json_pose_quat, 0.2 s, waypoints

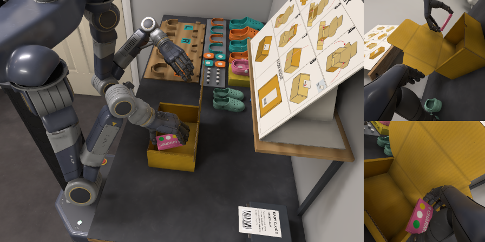R 368 -131 925, 6 0 -100, 92 38 6, 75, tips 15 3 124, 21 93 126, 4 93 125, -13 87 121, -27 88 110. L 369 213 913, 56 -18 -81, -39 81 -45, 94, tips 15 8 124, 21 -101 126, 4 -101 126, -13 -101 121, -28 -101 104. Base. Camera 467 -688 1618, -7 68 -73, 99 12 2
{"right": {"position": [0.368, -0.131, 0.925], "rotation": [0.024, 0.557, 0.830, 0.018], "gripper": 0.075, "thumb": [0.015, 0.003, 0.124], "index": [0.021, 0.093, 0.126], "middle": [0.004, 0.093, 0.125], "ring": [-0.013, 0.087, 0.121], "little": [-0.027, 0.088, 0.110]}, "left": {"position": [0.369, 0.213, 0.913], "rotation": [0.257, -0.261, 0.915, -0.170], "gripper": 0.094, "thumb": [0.015, 0.008, 0.124], "index": [0.021, -0.101, 0.126], "middle": [0.004, -0.101, 0.126], "ring": [-0.013, -0.101, 0.121], "little": [-0.028, -0.101, 0.104]}, "base": [0.000, 0.000, 0.000]}

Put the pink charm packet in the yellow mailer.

{"right": {"position": [0.381, -0.069, 0.855], "rotation": [0.012, 0.687, 0.726, 0.012], "gripper": 0.061, "thumb": [0.016, 0.014, 0.125], "index": [0.021, 0.089, 0.126], "middle": [0.004, 0.088, 0.125], "little": [-0.028, 0.090, 0.108]}, "left": {"position": [0.369, 0.212, 0.912], "rotation": [0.258, -0.258, 0.916, -0.168], "thumb": [0.015, 0.007, 0.124], "middle": [0.004, -0.100, 0.126], "little": [-0.028, -0.100, 0.104]}}
